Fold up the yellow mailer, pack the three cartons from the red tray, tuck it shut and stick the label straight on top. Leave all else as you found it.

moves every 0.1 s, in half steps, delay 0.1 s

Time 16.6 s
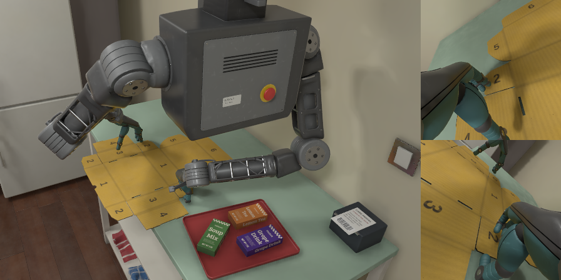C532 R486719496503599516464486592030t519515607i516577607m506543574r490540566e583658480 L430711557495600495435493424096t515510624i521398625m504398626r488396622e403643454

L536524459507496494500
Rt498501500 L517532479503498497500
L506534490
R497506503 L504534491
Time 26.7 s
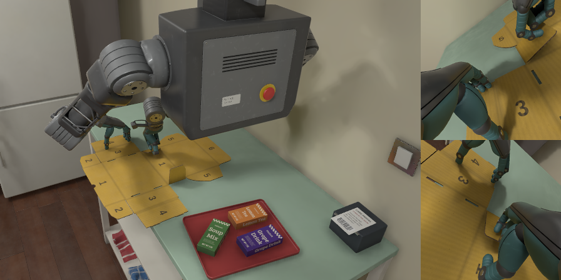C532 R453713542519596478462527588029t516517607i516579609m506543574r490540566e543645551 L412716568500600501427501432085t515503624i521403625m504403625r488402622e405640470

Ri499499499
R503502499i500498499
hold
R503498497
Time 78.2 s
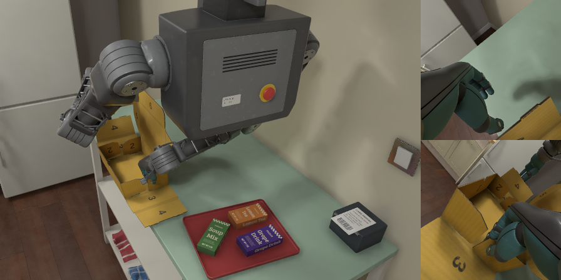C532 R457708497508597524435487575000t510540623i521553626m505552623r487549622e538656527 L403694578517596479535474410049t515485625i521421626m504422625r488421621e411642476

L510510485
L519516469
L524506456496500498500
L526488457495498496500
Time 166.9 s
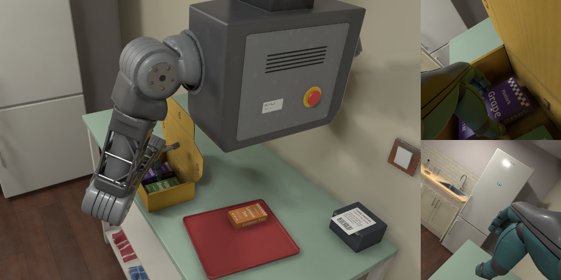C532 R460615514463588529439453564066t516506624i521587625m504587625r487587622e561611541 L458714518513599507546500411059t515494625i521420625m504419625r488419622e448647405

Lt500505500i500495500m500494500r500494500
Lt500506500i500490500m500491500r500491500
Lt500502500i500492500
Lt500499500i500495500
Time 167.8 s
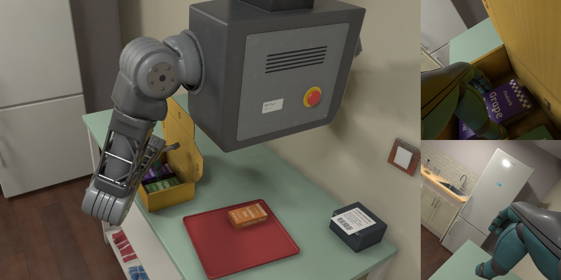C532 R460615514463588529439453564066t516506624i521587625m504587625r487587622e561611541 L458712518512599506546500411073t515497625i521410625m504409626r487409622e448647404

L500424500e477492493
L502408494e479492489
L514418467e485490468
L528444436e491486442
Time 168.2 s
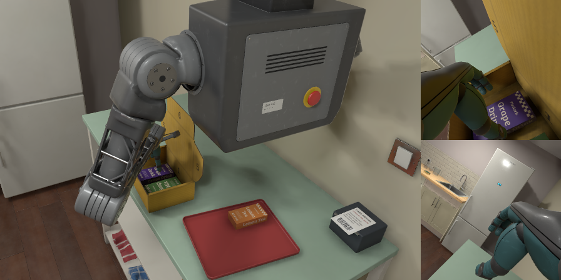C532 R460615514463588529439453564066t516506624i521587625m504587625r487587622e561611541 L458697517512599507546500411073t515497625i521410625m504409626r488409622e444645401

L539474410498502499500
L544492401500504500500
L546500398500504500500
L546502398
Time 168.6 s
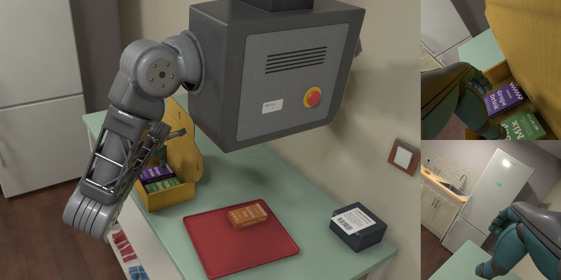C532 R460615514463588529439453564066t516506624i521587625m504587625r487587622e561611541 L466691498512599507545500411073t515497625i521410625m504409626r488409622e444640383

L543502399500502500500
L544502397500504500500e503450419
L548502398e501446423
L552502403498504499500t500501500i500498500m500498500r500498500e509448430
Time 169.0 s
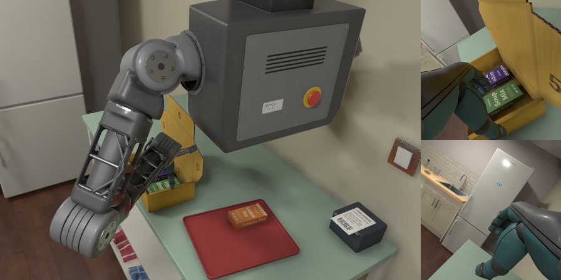C532 R460615514463588529439453564066t516506624i521587625m504587625r487587622e561611541 L476691475513599507543501410073t515497625i521410625m504409626r488409622e446630366

L567506415e530460443
L583510434e550478457
L599514464500502500500
L606518489
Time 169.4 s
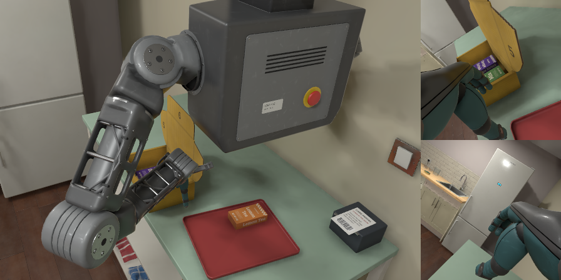C532 R460615514463588529439453564066t516506624i521587625m504587625r487587622e561611541 L493693461513599506542500409076t515498625i521408625m504408626r487407622e455625356

L610518506
L610518512
L611518515500502500500e585530526
L608518516e579526530
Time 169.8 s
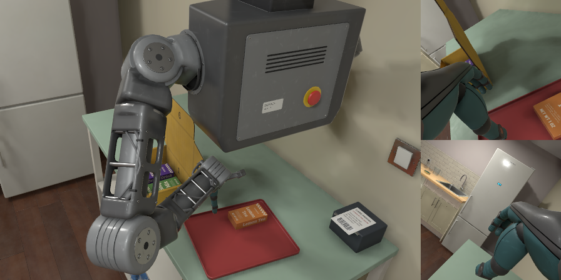C532 R460615514463588529439453564066t516506624i521587625m504587625r487587622e561611541 L513696462513599506541500409076t515498625i521408625m504408626r487407622e474631359

L606518515e578520532
L602518513e573514532
L586514511
L563510508
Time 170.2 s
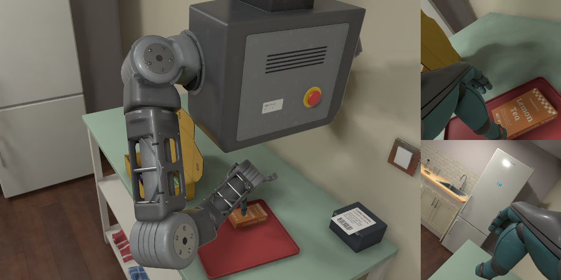C532 R460615514463588529439453564066t516506624i521587625m504587625r487587622e561611541 L536700465512599506541500409076t515498625i521408625m504407626r487407622e489634366

L535506505500502500500
L512502503
hold
hold
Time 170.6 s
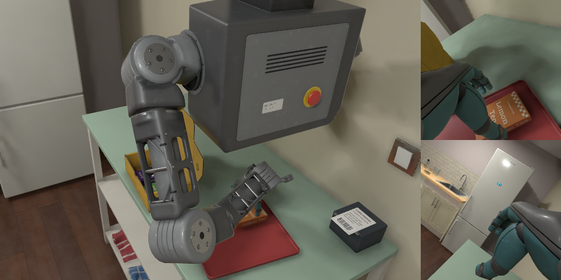C532 R460615514463588529439453564066t516506624i521587625m504587625r487587622e561611541 L541701466512599506540501408076t515498625i521408625m504407626r487407622e492635367

L498518499
L496536500i500501500r500503500
L496544500t500496500i500503500m500501499
L499540502t500497500m500503500
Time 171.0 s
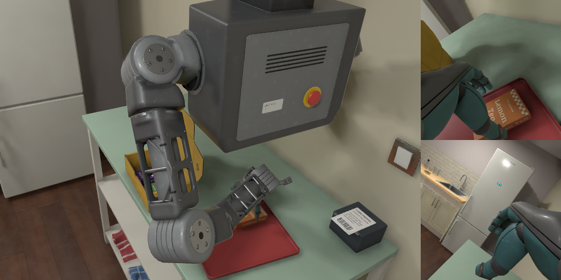C532 R460615514463588529439453564066t516506624i521587625m504587625r487587622e561611541 L540705466512599506540500408075t515498625i521408625m504408626r487408622e492636369

L499538502t500496500m500501500
L499534502t500501500
L500522500t500501500m500501500
L501508498t500501500
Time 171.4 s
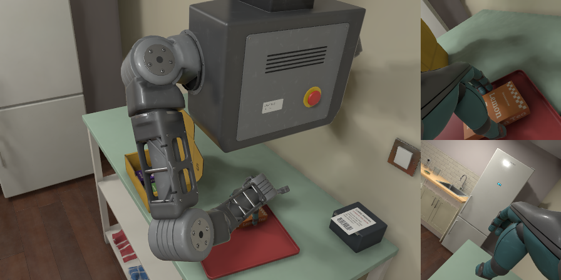C532 R460615514463588529439453564066t516506624i521587625m504587625r487587622e561611541 L540713466512599506540501408071t515495625i521411625m504409625r488410622e492637371

hold
L498500499498500499500t500496500i500505500m500505500r500504500
L500500500
L500500500t500496500i500505500m500505500r500504500
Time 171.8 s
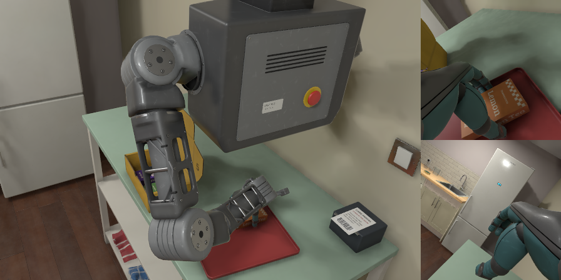C532 R460615514463588529439453564066t516506624i521587625m504587625r487587622e561611541 L540713466513599505540500408067t515495625i521413625m504412625r488412622e492637371

Lt500496500i500505500m500505500r500505500
Lt500496500i500505500m500505500r500505500
Li500505500m500505500r500505500
Lt500501500i499500500m500505500r500505500
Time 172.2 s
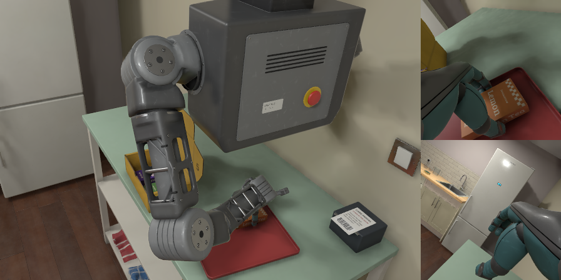C532 R460615514463588529439453564066t516506624i521587625m504587625r487587622e561611541 L540713466513599505540500408058t515491625i521419625m504418625r488418622e492637371

Lt500496500i500501500m500501500r500505500
Lt500495500i500501500m500499500
Lt500494500i500502500m500499500r500501500
L500496500
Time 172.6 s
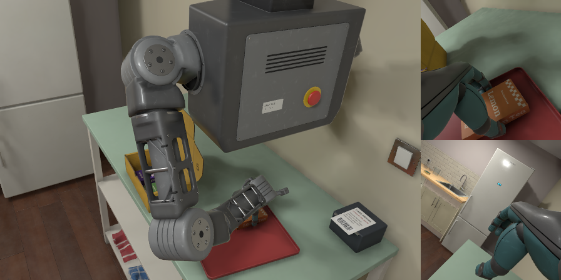C532 R460615514463588529439453564066t516506624i521587625m504587625r487587622e561611541 L540713466513599505540500408058t515491625i521419625m504419626r487420622e492637371

L500478500m500501500
L500456500r500501499
L496440498
L484436496t499495500
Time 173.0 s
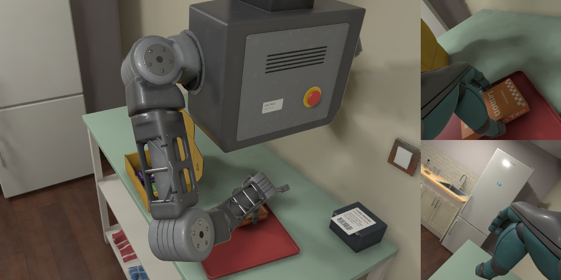C532 R460615514463588529439453564066t516506624i521587625m504587625r487587622e561611541 L540706466513599505540500408057t515491625i521419625m504419626r487420621e492635368

L456448486r501500500e465486469
L425464478e440486463
L401474473502498501500e421480460
L393478472
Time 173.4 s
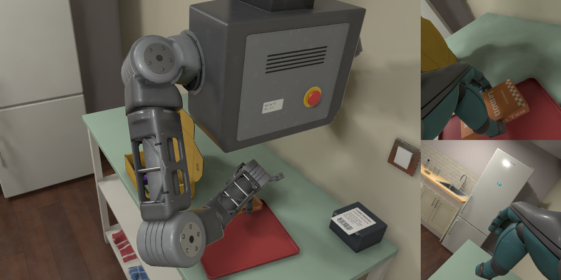C532 R460615514463588529439453564066t516506624i521587625m504587625r487587622e561611541 L529698463513599505540500408057t515491625i521419625m504419626r488419622e481632361

L392480469
L391480471
L391480475500498500500
L389482485e403462484
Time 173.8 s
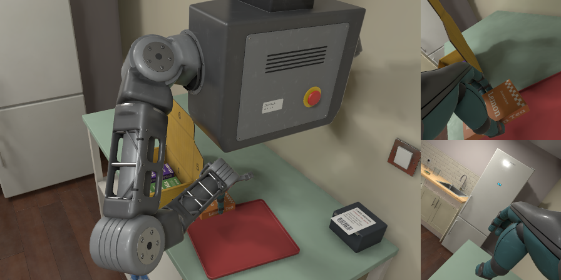C532 R460615514463588529439453564066t516506624i521587625m504587625r487587622e561611541 L504693456513599506541500409057t514491625i521419625m504419626r488419622e462624354

L394484511e413478506
L403488543499496502500e431502526
L422492574
L439498592500496500500
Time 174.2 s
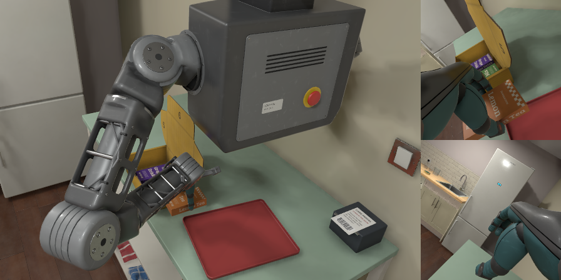C532 R460615514463588529439453564066t516506624i521587625m504587625r487587622e561611541 L484690463513599506543500409057t514491625i521419625m504419626r488419622e448624358

L450500603500496500500
L453502606500496500500t501496500r499500500
L454502604500496500500
L454500598500496500500e490546582
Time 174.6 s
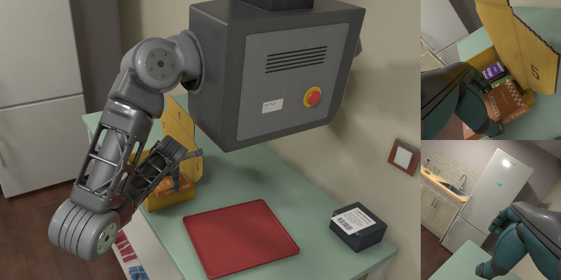C532 R460615514463588529439453564066t516506624i521587625m504587625r487587622e561611541 L475691482513599506545500411057t515491625i521419625m504419626r488419622e447636374

L463500582e490534572
L473500562e493522553
L486500533e499510530
Le501504509
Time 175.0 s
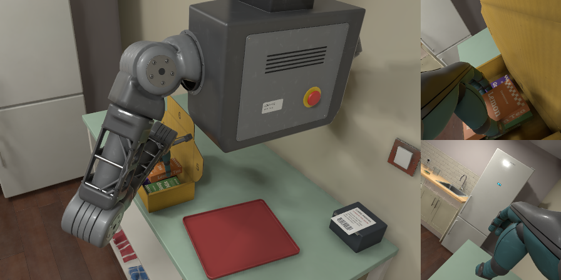C532 R460615514463588529439453564066t516506624i521587625m504587625r487587622e561611541 L468691498513599506546500411057t515491625i521419625m504419626r487419622e446641386

L498500499502498501500
hold
hold
L502524501499500502500
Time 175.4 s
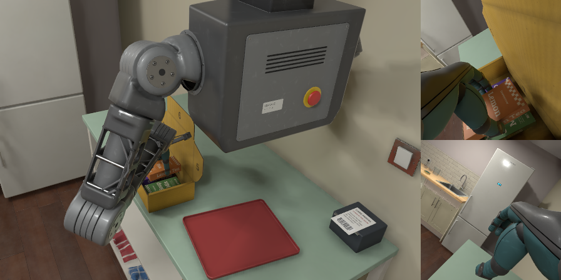C532 R460615514463588529439453564066t516506624i521587625m504587625r487587622e561611541 L468691498512599507547500412057t515491625i521419625m504419626r487419622e446641386

L504548502497500503500
L506562502496500505500
L503558503498500506500
L502548501
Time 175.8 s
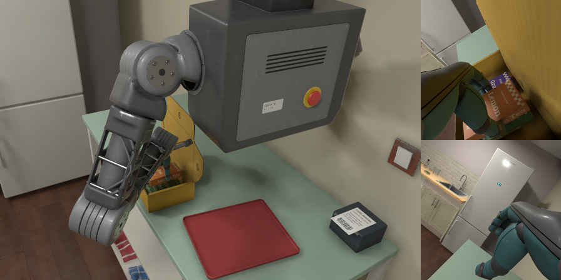C532 R460615514463588529439453564066t516506624i521587625m504587625r487587622e561611541 L468701498510599505547500412057t515491625i521419625m504419626r487419622e450643387

L500534500t500497500
L500518500t500499500i500501500
Lt500501500i500499500m500499500r500499500
Lt500503500i500496500m500496500r500496500
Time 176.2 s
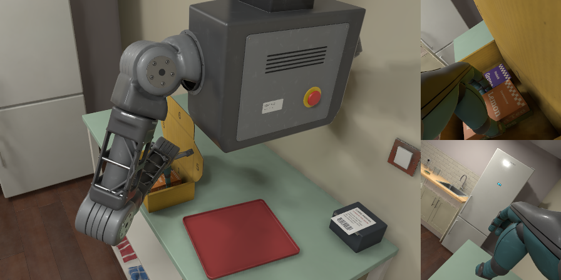C532 R460615514463588529439453564066t516506624i521587625m504587625r487587622e561611541 L468707499509599505547500412058t515492625i521418625m504419626r487419622e451644388

Lt500505500i500494500m500494500r500494500
Lt500506500i500493500m500492500r500492500
Lt500503500r500494500
hold
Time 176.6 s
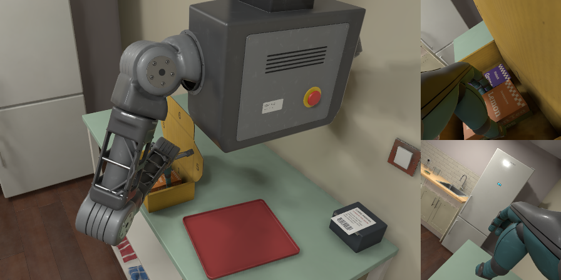C532 R460615514463588529439453564066t516506624i521587625m504587625r487587622e561611541 L468707499509599505547500412070t515496625i521412626m504412626r487412622e451644388

hold
hold
L500496500e490498503
L500476500
L498452499500502500500
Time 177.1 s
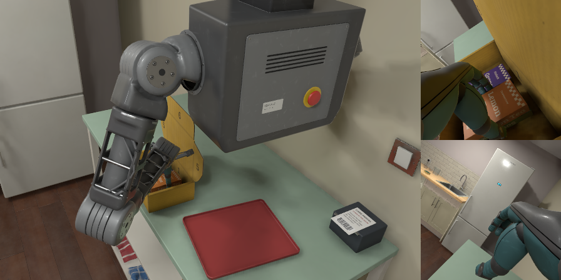C532 R460615514463588529439453564066t516506624i521587625m504587625r487587622e561611541 L468705499509599505547500412071t515497625i521410625m504410626r487410622e450643388

L497436497499506502500
L495434496499514502500t500495500i500505500m500506500r500506500
L491450494501524503500t500489500i500512500m500512500r500512500
L487470490501532503500m500512500r500512500
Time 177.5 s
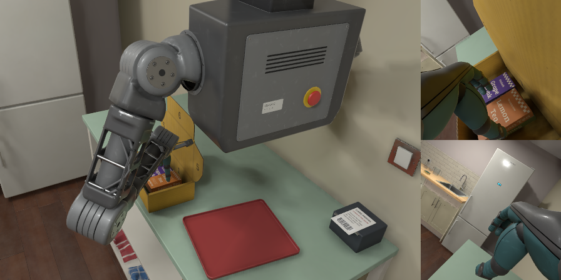C532 R460615514463588529439453564066t516506624i521587625m504587625r487587622e561611541 L467693498508600504538501407062t515492625i521415626m504415626r487415622e443640386

L486488488501536503500t500490500i500511500m500511500r500506500
L485494490501538503500t500497500i500505500r500505500
L487498490499540502500t500497500i500503500
L487498490500538500500t500497500
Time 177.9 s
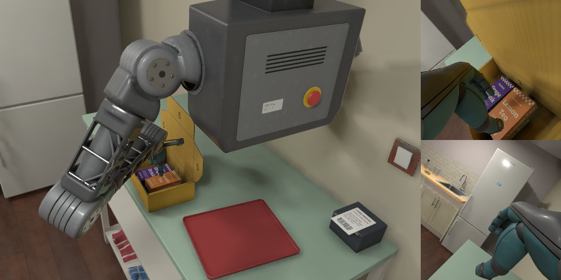C532 R460615514463588529439453564066t516506624i521587625m504587625r487587622e561611541 L465691496507600503515502401044t515484625i521425626m504425626r487423622e430633386

L487498490502538501500t500499500i500502500
L486498488501538503500t500496499i500503499m500501499
L485498490501538503500t500498500i501500500m500500499
L485498490501538503500i500499500
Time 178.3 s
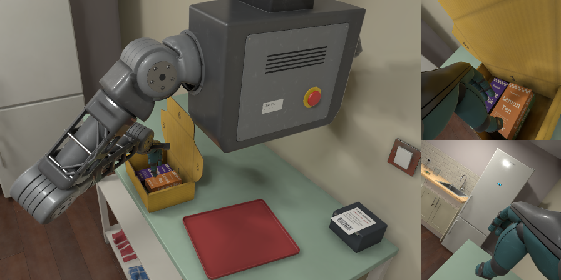C532 R460615514463588529439453564066t516506624i521587625m504587625r487587622e561611541 L462690493506600501487502401039t515481624i521427625m504426625r487425622e419624388

L487500490501538503500m500499500
R501504498499500502500t499495500i500505500m500506500r500506500 L487498488501538503500
R503520486501504507500t499491500i500509500m500510500r500510500 L487498488499538502500
R508542471504508512500 L486498488499538502500
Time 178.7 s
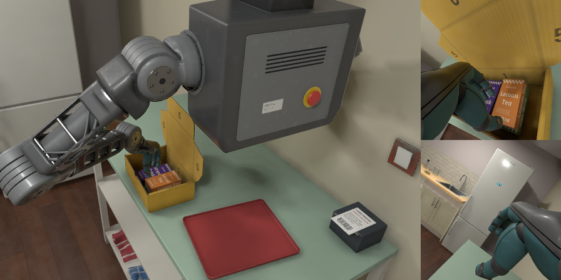C532 R461616513461587530440452564074t515502624i521591625m504592625r487592622e561612540 L459690491504600500458502409040t515481625i521426625m504426625r487425622e410615391

R511568453506514517500t500495500 L485498490501538503500
R512584442506516522500e493550458 L486498488501538503500
R514592434505518524500 L486498488501538503500
R518592434505518526500e506578427 L487498490501538503500
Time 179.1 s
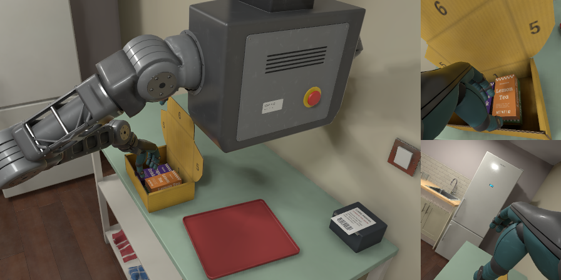C532 R462629504454581537453443567084t515497624i521596625m504596625r487597622e560622532 L456690488503600500437502422040t515481625i521426625m504426625r487425622e406610394

R522590429504516523500e529598402 L487500490501538503500
R529588428503514520500e546596387 L488500487499538502500
R534584427500512515500e557582385 L487498488501538503500
R540580428495510511500e566568384 L489496491502536501500
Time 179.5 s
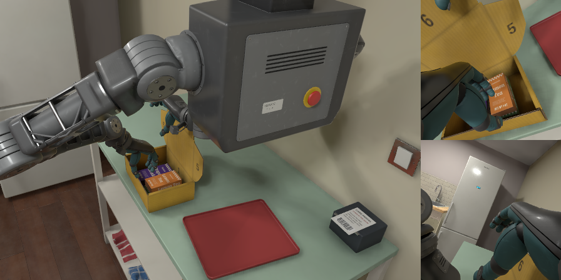C532 R468649488446572544472435571084t515497624i521596625m504597625r487597622e569641510 L453689486501600500417501445040t515481625i521426625m504426625r487425622e404608397

R547574426492508510500e570554390 L494498493500522500500
R552570426491504507500e570538401 L499500497500508500500
R552566426490502504500e563524418
R553564427488502504500e547512437
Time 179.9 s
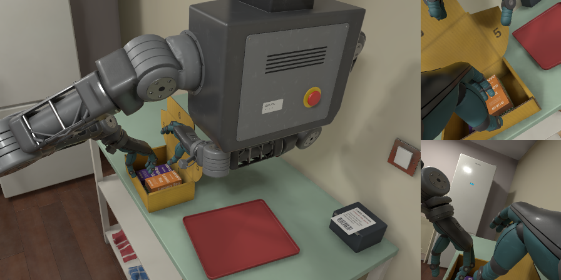C532 R477662474444572542478438575084t515497624i521596625m504597625r487597622e583650490 L452689485501600501412501453040t515481625i521426625m504426625r487425622e404608398

R553564427488502504500e539506447
R553564427488502504500e547504437
R553564427486502503500e543502437
R553562429487502501500
